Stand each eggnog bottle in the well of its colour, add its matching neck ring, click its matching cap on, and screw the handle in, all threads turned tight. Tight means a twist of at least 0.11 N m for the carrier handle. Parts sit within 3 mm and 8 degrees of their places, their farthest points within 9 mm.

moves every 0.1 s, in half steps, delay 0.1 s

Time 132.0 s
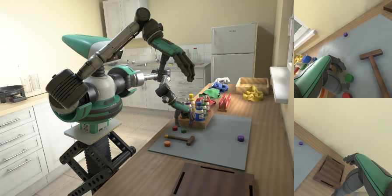C516 R521534417499600500588501453096t515488623i521606624m504606625r487607622l472604602e438533395 L541616501500600500401500514036t515479625i524428626m506428625r490460566l479461559e524561590

hold
L500506500
L500518500
L497528499
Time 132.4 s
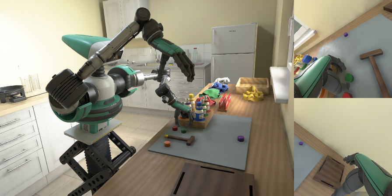C516 R521534418499600500588501453096t515488623i521606624m504606625r487607622l472604602e438533395 L541617501500600500401500514036t515479625i524428626m506428625r490460566l479461559e524561590

L496532501
L496526501
L498514501
hold
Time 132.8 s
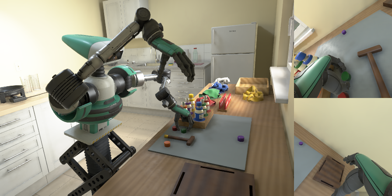C516 R521534417499600500588501453096t515488623i521606624m504606625r487607622l472604602e438533395 L541623501500600500401500514036t515479625i524428626m506428625r490460566l479461559e524563590

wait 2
Lt500494500i500505500m500505500
hold
Lt500494500i500506500m500505500
Lt500495500i500506500m500505500
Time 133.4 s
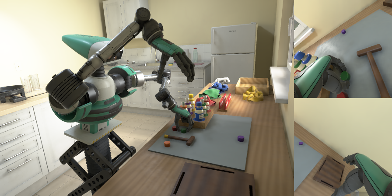C516 R521534417499600500588501453096t515488623i521606624m504606625r487607622l472604602e438533395 L541623501500600500401500514026t515474625i524432626m506432625r490460566l479461559e524563590

Lt500499500i500501500m500505500
Lt500498500i500502500m501500500
Lt501493498i499503499m500501499
Lt501488497i499506498m500503498r500500497l500499498
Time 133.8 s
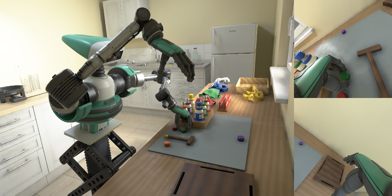C516 R521534417499600500588501453096t515488623i521606624m504606625r487607622l472604602e438533395 L541623501500600500401500514026t515474625i524433626m506434626r490460566l479461559e524563590

Lt501486496i499507498m500506498l501500497
Lr500500497l501500497
L500486500r500500497l501500498
L500462500i499507498r500500497l500500498
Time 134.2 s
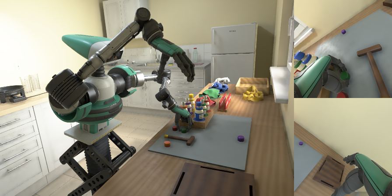C516 R521534417499600500588501453096t515488623i521606624m504606625r487607622l472604602e438533395 L541623501500600500401500514023t515472624i524434626m506434625r490460563l479461556e524563590

L500432500r500500497l500500498
L498404501e499464503
L504388507t502488497r500499497l500499498e495458510
L516382516e489460518
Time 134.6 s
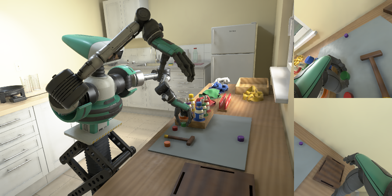C516 R521534417499600500588501453096t515488623i521606624m504606625r487607622l472604602e438533395 L541608501500600499401500514023t514472624i524434625m506434625r490460560l479461554e523557591

L532394532501504502500e478470530
L550408549500508500500r499499498l500499498
L564430565500512500500
L573446575500512500500
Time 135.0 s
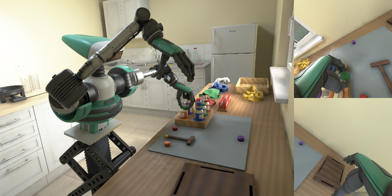C516 R521534417499600500588501453096t515488623i521606624m504606625r487607622l472604602e438533395 L550586510500600500402500519023t515472624i524434625m506434625r490458557l478459551e517553600

L579456579500512500500r500499499l500499499
L579460581500512500500
L579470579500512500500
L579486579499512498500
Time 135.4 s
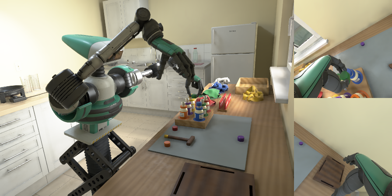C516 R521534417499600500588501453096t515488623i521606624m504606625r487607622l472604602e438533395 L566578526499600500404499527023t515472624i524434625m506434625r490457556l478458551e509555608

L563512563501510497500
L538536538
L515540514
L503524503
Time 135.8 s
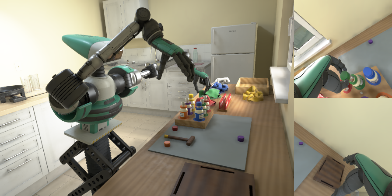C516 R521534418499600500588501453096t515488623i521606624m504606625r487607622l472604602e438533395 L575583535500600500405500532023t515472624i524434625m506434625r490457556l478458551e505556612

hold
hold
hold
L499512498
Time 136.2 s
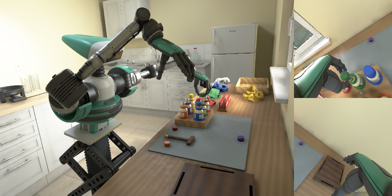C516 R521534418499600500588501453096t515488623i521606624m504606625r487607622l472604602e438533395 L575584535500600500405500531023t515472624i524434625m506434625r490457556l478458551e505557612

L499524498
L499530498
L498526501
L498522501
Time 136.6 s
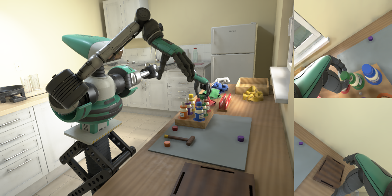C516 R521534417499600500588501453096t515488623i521606624m504606625r487607622l472604602e438533395 L575590535500600500405500531023t515472624i524434625m506434625r490457556l478458551e504557612

L500518500
L500512500
hold
hold
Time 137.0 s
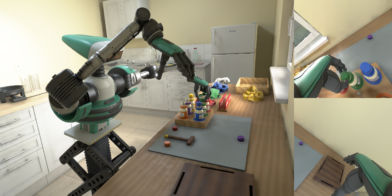C516 R521534417499600500588501453096t515488623i521606624m504606625r487607622l472604602e438533395 L575592535500600500405500531023t515472624i524434625m506434625r490457556l478458551e504558613

Lt502491498i499505499m499504498
L500500500t501497500i500502500m500502500
Lt500501500i500499500m500499500
Lt500501500i500499500m501498500
Lt500501500i500498500m500498500
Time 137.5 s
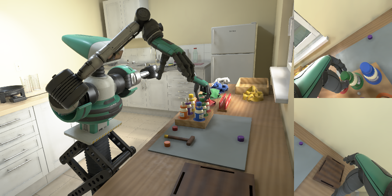C516 R521534417499600500588501453096t515488623i521606624m504606625r487607622l472604602e438533395 L575592535500600500405500531026t515474625i524433626m506433625r490457556l478458551e504558613

Lt500502500i500497500m500497500
Lt500504500i500496500m500497500
Li500498500r500501502l500501501
Lt500502500r500503503
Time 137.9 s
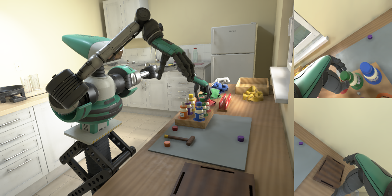C516 R521534417499600500588501453096t515488623i521606624m504606625r487607622l472604602e438533395 L575592535500600500405500531033t515477625i524429626m507430625r490458556l478458551e504558613

Lr500502506l501502505
Ll501501504
L500498500r500500503l501501506
L500496500r500500502
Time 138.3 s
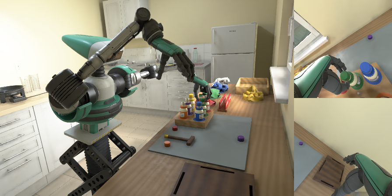C516 R521534417499600500588501453096t515488623i521606624m504606625r487607622l472604602e438533395 L575592535500600500405500531033t515478625i524429626m507429625r490460562l479460556e504558613

L500482500r500500502l500501504
L500470500r500500502l500500502
L512470498498500494500r500500502l500500501
L524478496496500489500r500500502
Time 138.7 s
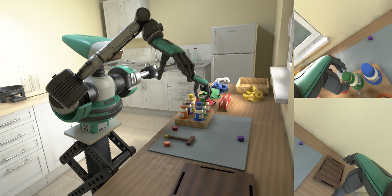C516 R521534417499600500588501453096t515488623i521606624m504606625r487607622l472604602e438533395 L576588535501600500405501531033t515478625i524429626m507429625r490460564l478461559e505557612

L530494494496500487500
L524508496496500489500
L512522498497500492500
L503524501
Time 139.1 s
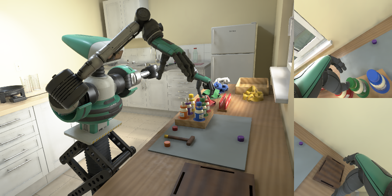C516 R521534417499600500588501453096t515488623i521606624m504606625r487607622l472604602e438533395 L581587534509600497406510531034t515479625i524429626m507429625r490460566l478461559e505557612

L499534503t500498500
L501538502
L503538501t501500500
L505538503
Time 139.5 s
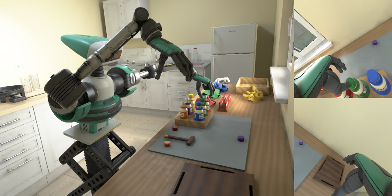C516 R520534417500600500588500453096t515488623i521606624m504606625r487607622l472604602e438533395 L579588534510599496406510531031t514475623i524429626m507429625r490460566l478461559e504557612

hold
Lt502503502
hold
L507522502t502506502i499498500m500498500
L507498502
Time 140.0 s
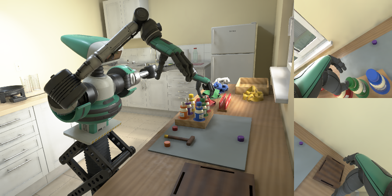C516 R520534417499600500588501453096t515488623i521606624m504606625r487607622l472604602e438533395 L580588534509600497406509531032t515476624i524428626m507428625r490460566l478461559e504558612

L506472498t502507502
L498448494t501506502
L476440478499502498500t499500500
L449454454500508500500t499498499
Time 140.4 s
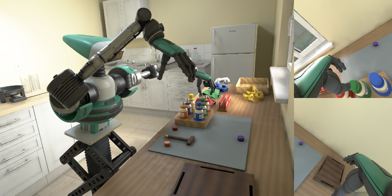C516 R521534418499600500588501453096t515488623i521606624m504606625r487607622l472604602e438533395 L579580533509600497406509532039t516482626i523427626m507427625r490460566l478461559e506557611

L430482428501512502500t499497499e520488485
L423516418503512503500e523490482
L422540416503512503500e526492477
L421550419501512504500
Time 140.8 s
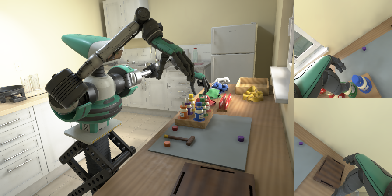C516 R521534417499600500588501453096t515488623i521606624m504606625r487607622l472604602e438533395 L564581518507600498408508539037t515479625i523427626m507427625r490460566l478461559e510555607

L422546416501512504500
L420546417502512506500
L420546417501514504500
L420546417501514504500e544496441
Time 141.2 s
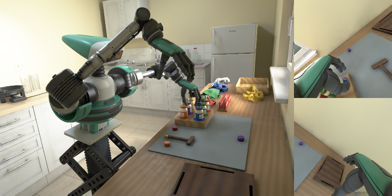C516 R521534418499600500588501453096t515488623i521606624m504606625r487607622l472604602e438533395 L548591501505600498412505547037t515479625i523427626m507427625r490460566l478461559e518555599

L420546417501512504500
L422544416501512504500
L420548417501512504500
L420546417501512504500
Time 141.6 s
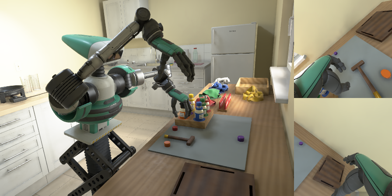C516 R521534418499600500588501453096t515488623i521606624m504606625r487607622l472604602e438533395 L532600484502600499416502554037t515479625i523427626m507427625r490460566l478461559e528556583

L423548420501512504500e533510403
L426552423501514504500e524512401
L441554437501510502500
L462558462
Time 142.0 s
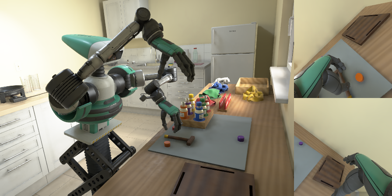C516 R521534417499600500588501453096t515488623i521606624m504606625r487607622l472604602e438533395 L517610469500600500421500561037t515479625i523427626m507427625r490460566l478461559e533558563

L485546486500502500500
L495524497
hold
hold
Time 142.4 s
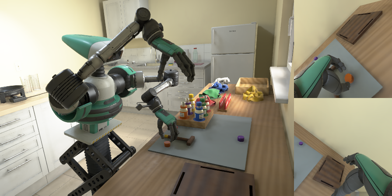C516 R521534418499600500588501453096t515488623i521606624m504606625r487607622l472604602e438533395 L515616467500600500422500562037t515479625i523427626m507427625r490460566l478461559e533562560

hold
L501512502
L499524503
L499532503
